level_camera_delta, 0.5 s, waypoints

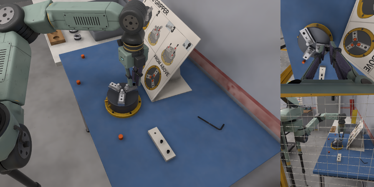R -8 497 498, 0 100 0, 82 0 57, 14. Camera 601, 3 75 66, 100 -4 0

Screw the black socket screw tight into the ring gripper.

R507501500500621500492
